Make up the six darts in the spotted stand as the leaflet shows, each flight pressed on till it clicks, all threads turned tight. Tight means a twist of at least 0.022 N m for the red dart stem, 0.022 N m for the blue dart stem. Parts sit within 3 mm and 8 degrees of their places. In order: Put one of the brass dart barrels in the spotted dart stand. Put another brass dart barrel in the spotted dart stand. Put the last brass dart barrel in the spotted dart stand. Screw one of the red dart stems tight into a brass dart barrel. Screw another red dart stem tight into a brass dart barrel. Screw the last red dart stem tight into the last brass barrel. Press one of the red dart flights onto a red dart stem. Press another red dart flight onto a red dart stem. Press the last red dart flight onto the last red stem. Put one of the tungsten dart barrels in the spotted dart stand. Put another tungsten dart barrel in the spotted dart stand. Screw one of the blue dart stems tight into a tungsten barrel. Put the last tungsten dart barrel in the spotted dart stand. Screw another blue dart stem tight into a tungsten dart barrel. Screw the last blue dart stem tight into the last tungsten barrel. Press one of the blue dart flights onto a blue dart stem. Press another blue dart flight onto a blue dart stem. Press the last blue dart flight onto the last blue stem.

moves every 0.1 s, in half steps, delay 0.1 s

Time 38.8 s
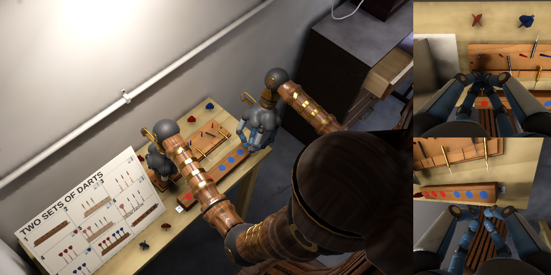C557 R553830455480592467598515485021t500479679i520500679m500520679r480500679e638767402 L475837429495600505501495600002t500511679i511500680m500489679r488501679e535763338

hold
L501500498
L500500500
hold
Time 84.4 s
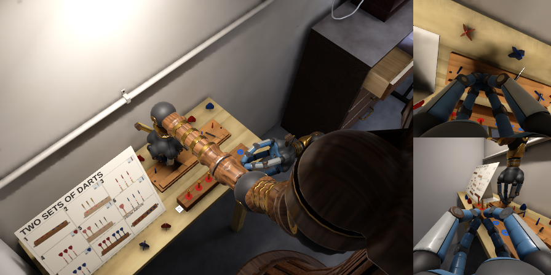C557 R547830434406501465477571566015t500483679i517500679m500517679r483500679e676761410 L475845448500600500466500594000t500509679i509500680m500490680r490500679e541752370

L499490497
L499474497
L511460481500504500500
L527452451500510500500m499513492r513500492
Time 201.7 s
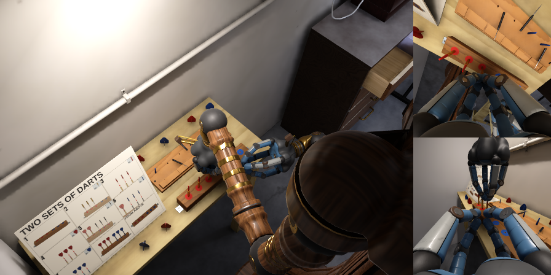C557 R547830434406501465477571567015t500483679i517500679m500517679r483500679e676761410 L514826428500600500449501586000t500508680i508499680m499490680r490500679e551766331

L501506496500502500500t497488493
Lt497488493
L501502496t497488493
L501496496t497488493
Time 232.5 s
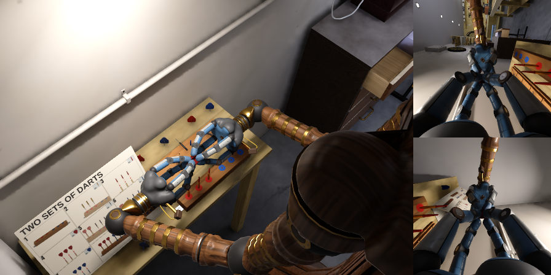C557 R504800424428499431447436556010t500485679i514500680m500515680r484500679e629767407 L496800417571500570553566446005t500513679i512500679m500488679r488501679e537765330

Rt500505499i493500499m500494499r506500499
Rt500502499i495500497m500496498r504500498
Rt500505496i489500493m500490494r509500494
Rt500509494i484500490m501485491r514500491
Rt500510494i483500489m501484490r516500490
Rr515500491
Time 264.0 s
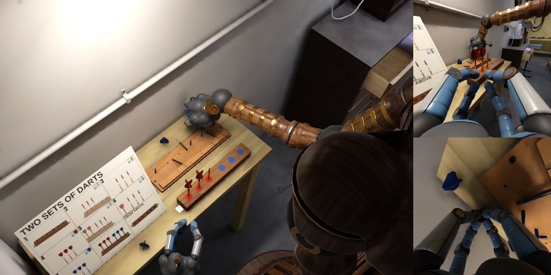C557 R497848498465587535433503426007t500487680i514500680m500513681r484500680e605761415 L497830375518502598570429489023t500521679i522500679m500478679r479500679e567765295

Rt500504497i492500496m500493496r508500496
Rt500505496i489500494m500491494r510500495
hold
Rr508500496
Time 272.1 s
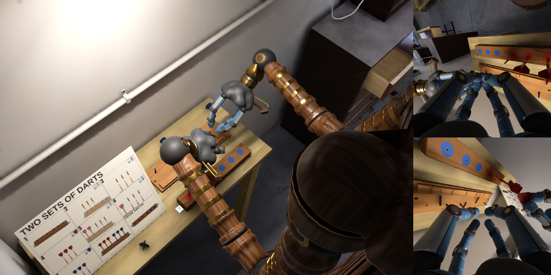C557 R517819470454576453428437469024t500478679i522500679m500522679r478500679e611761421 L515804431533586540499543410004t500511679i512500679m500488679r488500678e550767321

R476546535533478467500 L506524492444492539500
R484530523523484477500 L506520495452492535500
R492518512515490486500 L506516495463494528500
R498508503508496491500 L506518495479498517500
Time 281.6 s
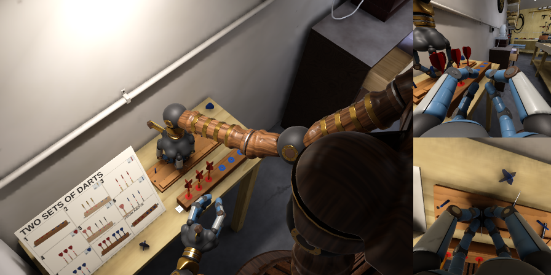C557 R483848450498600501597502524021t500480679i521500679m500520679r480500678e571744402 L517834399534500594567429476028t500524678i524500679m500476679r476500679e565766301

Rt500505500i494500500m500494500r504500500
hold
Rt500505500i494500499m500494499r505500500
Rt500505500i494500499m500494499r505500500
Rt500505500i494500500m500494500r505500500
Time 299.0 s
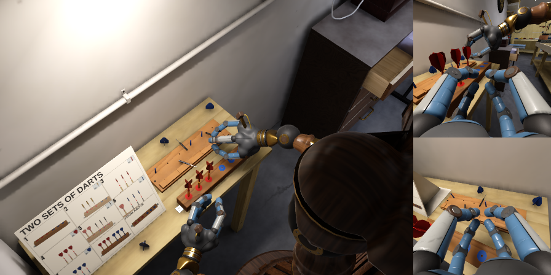C557 R518829458419554523558569542021t500480679i520500679m500520679r479500679e657766387 L517834399534500594567430476028t500524678i524500679m500476679r476500679e565766301

R436502490490486447500
R436504480490488444500
R441504473490492444500
R446504470492496445500
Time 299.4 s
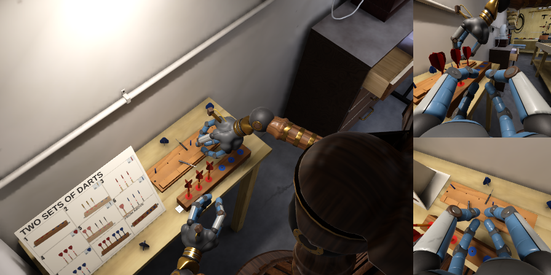C557 R505831455443582511576547544021t500480679i520500679m500520679r479500679e635767401 L517834399534500594567429476028t500524678i524500679m500476679r476500679e565766301

R448504469492500448500
R450506467491502450500
R452510471491502453500
R458516476494502459500
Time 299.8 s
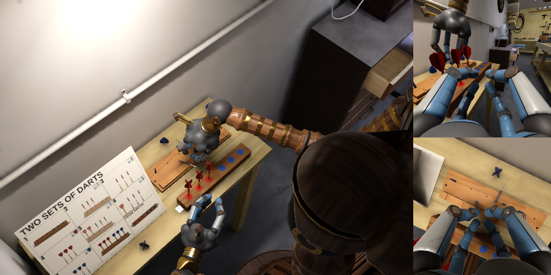C557 R495834449478597505589518541021t500480679i520500679m500520679r479500679e606761414 L517834399534500594567429476028t500524678i524500679m500476679r476500679e565766301

R474518482497500473500
R491518492498500489500
R504514498
hold
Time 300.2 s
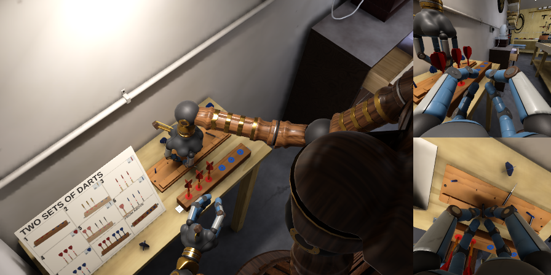C557 R490838446495600503592504540021t500480679i520500679m500520679r479500679e595756417 L517834399534500594566429476028t500524678i524500679m500476679r476500679e566766301

hold
hold
L500500500
hold
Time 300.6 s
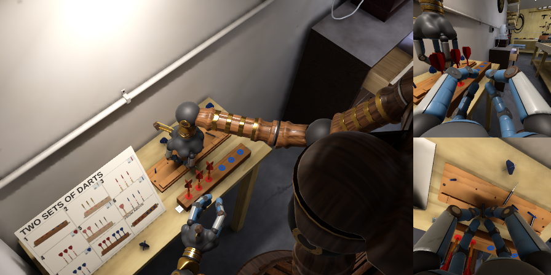C557 R491839446494600503591504540021t500480679i520500679m500520679r479500679e595756417 L517834399534500594567429476028t500524678i524500679m500476679r476500679e565766301

hold
hold
hold
R504496501
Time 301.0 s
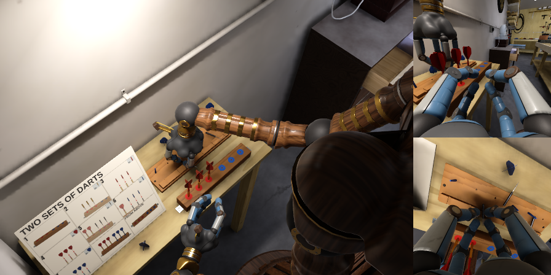C557 R490839446494600503591504540021t500480679i520500679m500520679r479500679e595756417 L517834399534500594567429476028t500524678i524500679m500476679r476500679e565766301

hold
R504498501
hold
hold
R502510504499498502500
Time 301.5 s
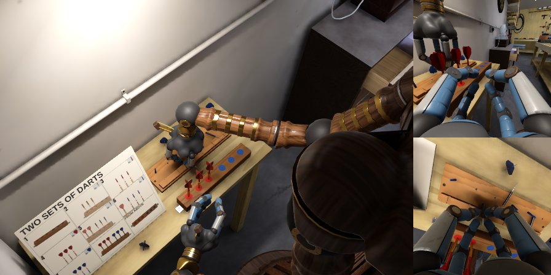C557 R491838446494600503591504540021t500480679i520500679m500520679r479500679e595756417 L517834399534500594567429476028t500524678i524500679m500476679r476500679e565766301

R501524506499496502500
R499528504
R501526503
R502522501
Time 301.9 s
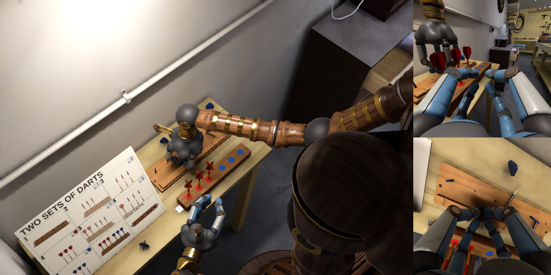C557 R490844447494600502591505542021t500480679i520500679m500520679r479500679e594756418 L517834399534500594567429476028t500524678i524500679m500476679r476500679e565766301

R503516499
R504508498
hold
hold
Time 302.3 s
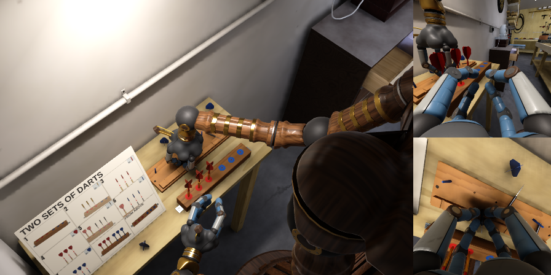C557 R490846447494600502591505542020t500480679i520500679m500520678r480500678e593755418 L517834399534500594567430476028t500524678i524500679m500476679r476500679e565766301

R503504499m500501501
Rt500502500i496500500m500499501r501501501
Rt500505500i494500500m500496501r504500501
Ri494500499
Rt500505500i493500499m500495500r505500500
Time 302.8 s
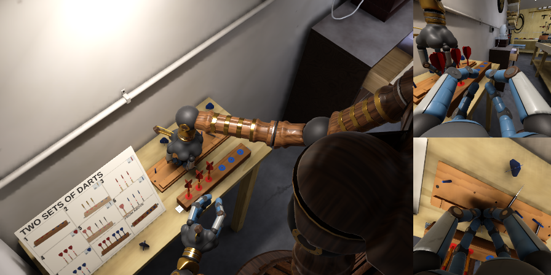C557 R490846447494600502591505542012t500484679i515500679m500516679r484500679e593755418 L517834399534500594567429476028t500524678i524500679m500476679r476500679e565766301

Rt500505500i494500500m500495500r505500500
Rt500505500i495500500m500495500r505500500
Rt500505500i494500499m500495500r499500500
Rt500506500i498500499m500501500r499500500
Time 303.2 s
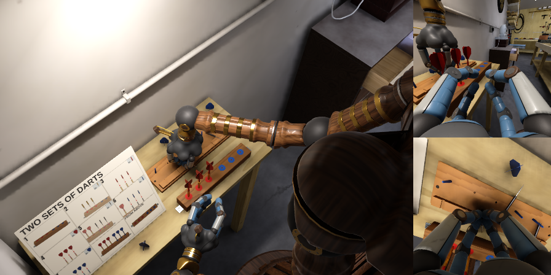C557 R490846447494600502591505542004t500488680i511500680m500512679r487500679e593755418 L517834399534500594567429476028t500524678i524500679m500476679r476500679e565766301

Rt500503498i495500497m500496498r504500498
Rt500506495i490500494m501491495r510500495
Ri489500494m501490495r511500495
Rt500506496i488500494m501490495r511500495
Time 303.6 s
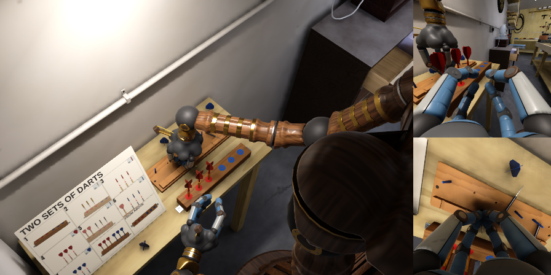C557 R490846447493600502591505542002t500490679i510500680m500511679r488500678e593755418 L517834399534500594567429476028t500524678i524500679m500476679r476500679e565766301

Rt500507496i487500493m500489494r511500494
Rt500508496i486500492m500488493r512500493
Rt500509495i485500491m500487492r513500492
Ri484500490m500486492r514500492
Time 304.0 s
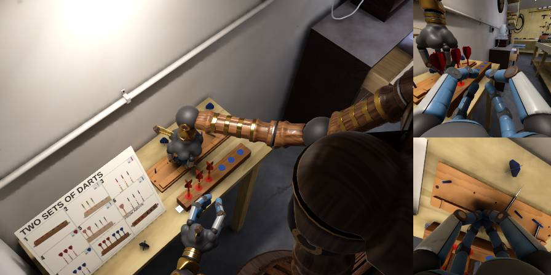C557 R490846447493600502591505542001t500490679i510500680m500511678r489500678e593755418 L517834399534500594567429476028t500524678i524500679m500476679r476500679e565766301

Rt500510494i483500489m500485491r515500491
Rt500511493i481500488m501484490r516500490
R504500498t500512493i480500488m501483490r517500490
R503494499
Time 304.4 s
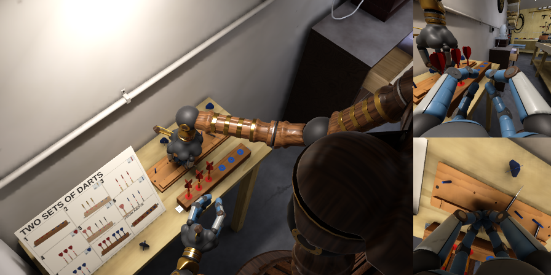C557 R490846447493600502591505542001t500490678i510500680m500510678r489500678e593755418 L517834399534500594567429476028t500524678i524500679m500476679r476500679e565766301

R503490499
R504484501i480500487
R506480499
R506476499
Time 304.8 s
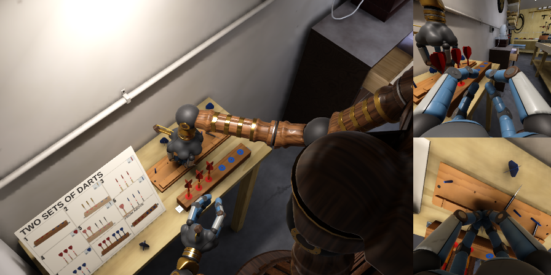C557 R490843447493600502591505542000t500490679i510500680m499510678r489500678e594756418 L517834399534500594567429476028t500524678i524500679m500476679r476500679e565766301

R505474503
R505474506
R506476509
R506482509
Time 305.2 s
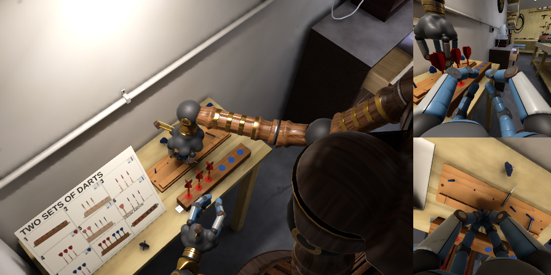C557 R491838448493600502591505542000t500490679i510500680m499510678r489500678e596756418 L517834399534500594567429476028t500524678i524500679m500476679r476500679e565766301

R505490506
hold
hold
hold
R506488499500500510500
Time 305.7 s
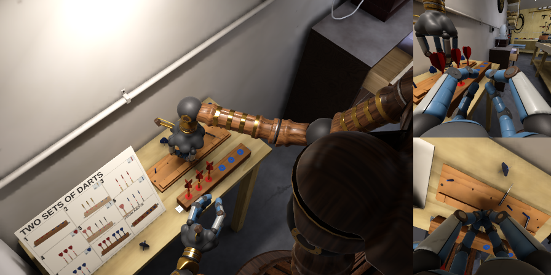C557 R491837449493600502591505542000t500490679i510500680m499510678r489500678e596756418 L517834399534500594567429476028t500524678i524500679m500476679r476500679e565766301

R511474498500500522500
R521458495498500535500
R525444495499500548500
R529438496501500554500
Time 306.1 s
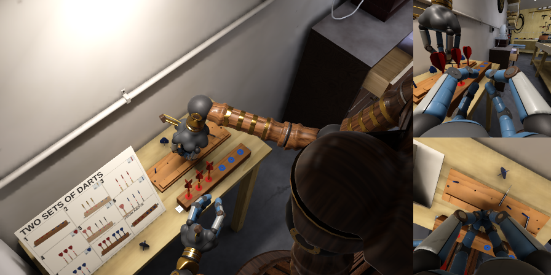C557 R493830448474597502588523542000t500490679i510500680m499510678r489500678e614763411 L517834399534500594566429475028t500524678i524500679m500476679r476500679e565766301

R528434495502500560500
R531436494506502562500
R537444492510504563500
R542454488513506562500
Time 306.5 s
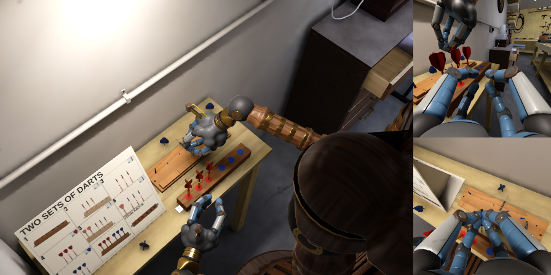C557 R498815447436576505571556543000t500490679i510500680m499510678r489500678e641767398 L517834399534500594567429475028t500524678i524500679m500476679r476500679e565766301

R550466488516510557500
R556480485517514553500
R559490482517516549500
R563502483516522543500
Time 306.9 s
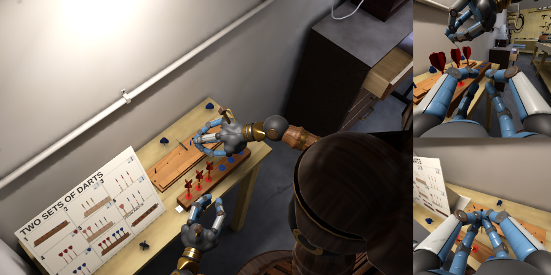C557 R507808444412544518547575547000t500490678i510500680m499510678r489500678e664764385 L517834399534500594567429475028t500524678i524500679m500476679r476500679e565766301

R566510482515528537500
R563522483518530534500
R554534482520528531500e522494493
R547544481519528528500e490502486
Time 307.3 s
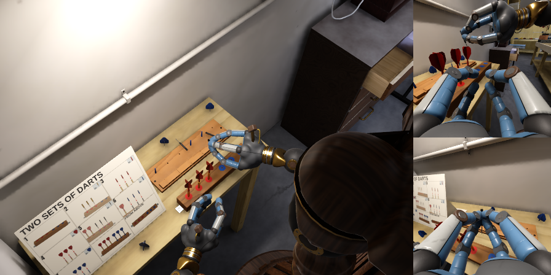C557 R520810441410517540536580549000t500490678i510500680m500510678r489500678e675761381 L517834399534500594567429476028t500524678i524500679m500476679r476500679e565766301

R540558481523532523500e457508475
R533570484527536514500
R525566488525532505500
R518554491522524500500
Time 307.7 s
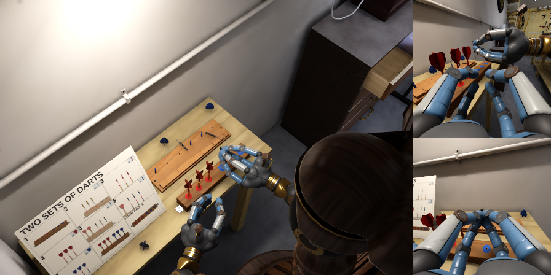C557 R528823439421496561538575554000t500490678i510500680m500510678r489500678e663763377 L517834399534500594567429476028t500524678i524500679m500476679r476500679e565766301

R512540496513514499500
R507526500
R504512501
hold
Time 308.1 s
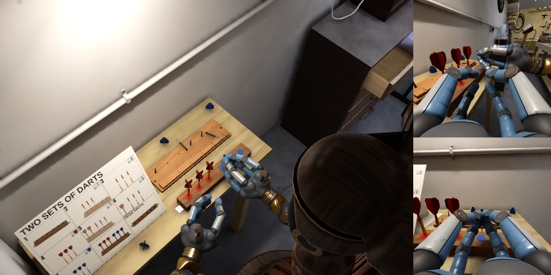C557 R530830438426491567542571557000t500490678i510500680m500510678r489500678e656765380 L517834399534500594567429476028t500524678i524500679m500476679r476500679e565766301

hold
R501500498
hold
hold
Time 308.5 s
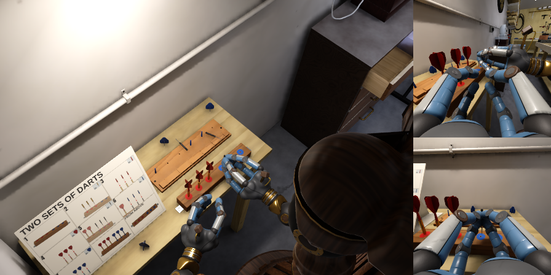C557 R530830438426491567543571556000t500490678i510500680m500510678r489500678e656765380 L517834399534500594567429476028t500524678i524500679m500476679r476500679e565766301

hold
hold
hold
R501500498
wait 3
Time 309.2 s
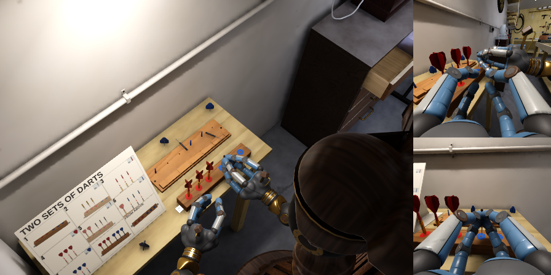C557 R530831438426491567543571556000t500490678i510500680m500510678r489500678e656765380 L517834399534500594567429476028t500524678i524500679m500476679r476500679e565766301

R499500497498500499500
R498504496497502498500
hold
R501500498498500499500
hold
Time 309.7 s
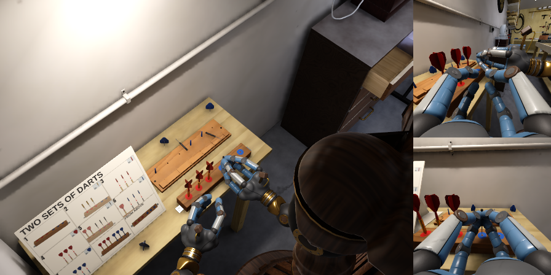C557 R529831438426493567544571555000t500490678i510500680m500510678r489500678e656765379 L517834399534500594567429476028t500524678i524500679m500476679r476500679e565766301

hold
hold
R507498497502500504500
R509498494504500505500
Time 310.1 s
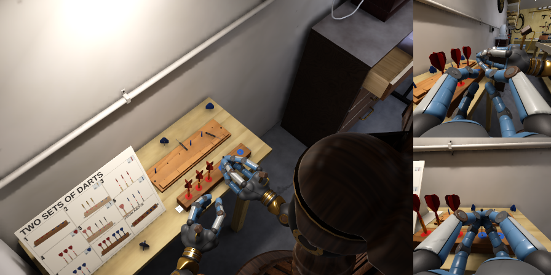C557 R529831437426494567544571555000t500490678i510500680m500510678r489500678e656765379 L517834399534500594567429476028t500524678i524500679m500476679r476500679e565766301

R507502497
R501504503
R497506505
R497506505
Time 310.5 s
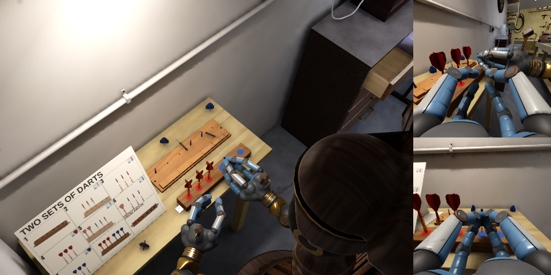C557 R529832437426491567542571556000t500490678i510500680m500510678r489500678e654765381 L517834399534500594567429476028t500524678i524500679m500476679r476500679e565766301

R499506502
R502504497
R505502496
R505504496
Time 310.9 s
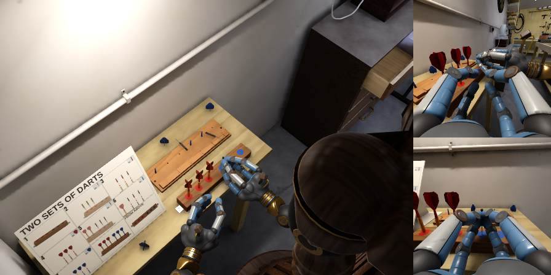C557 R529833438426491567542571556000t500490679i510500680m500510678r489500678e653765381 L517834399534500594567429476028t500524678i524500679m500476679r476500679e565766301

R504504498
hold
hold
R503498499
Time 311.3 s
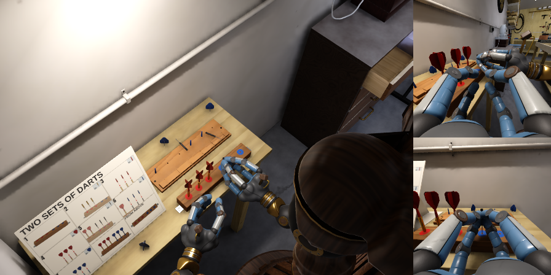C557 R529833437426491567542571556000t500490679i510499680m500510678r489500678e653765382 L517834399534500594567429476028t500524678i524500679m500476679r476500679e565766301

R503494499499500502500
R503490499
R503488499m500483489
hold
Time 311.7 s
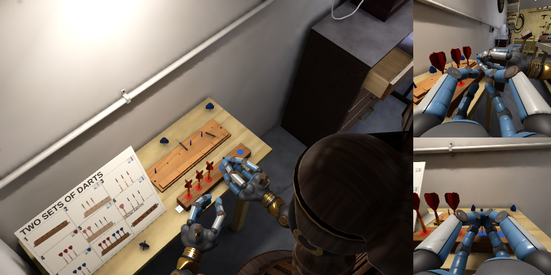C557 R529832438427491567542572556000t500490679i510500680m500510678r489500678e654765381 L517834399534500594567429476028t500524678i524500679m500476679r476500679e565766301

hold
R503498499
hold
hold
R505496496501500498500
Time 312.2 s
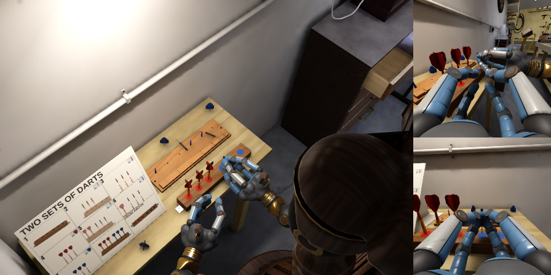C557 R529832437426491567542572556000t500490679i510500680m500510678r489500678e655765381 L517834399534500594567429476028t500524678i524500679m500476679r476500679e565766301

R506494495499500497500
R504498498
R502504501
R497506505
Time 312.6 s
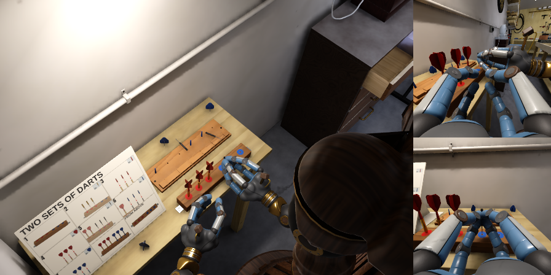C557 R530832437426492567543571555000t500490679i510500680m500510678r489500678e656765380 L517834399534500594567429476028t500524678i524500679m500476679r476500679e565766301

R497506505
R501506503
R503504499
R504504498
